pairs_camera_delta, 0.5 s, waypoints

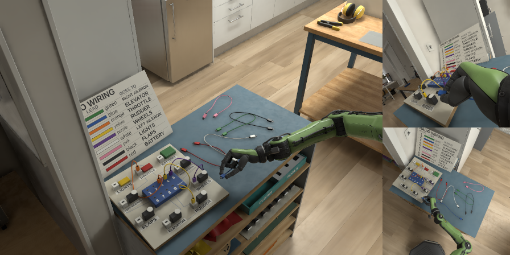R 123 167 1291, -61 77 -17, -78 -54 31, 1, tips 15 36 124, 16 59 125, 7 45 65, -10 42 58. Base. Camera 1941, -4 -75 -66

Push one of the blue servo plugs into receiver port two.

position x=-3 y=-45 z=-39 rotation rx=+0.1 ry=-0.3 rz=+0.4 grip=-1 thumb thumb_x=+2 thumb_y=+9 thumb_z=-3 index index_x=+1 index_y=-9 index_z=-3 middle middle_x=+0 middle_y=+0 middle_z=-1 ring ring_x=+0 ring_y=+1 ring_z=-2 | base forward=+0 left=+0 turn_left=+0.0
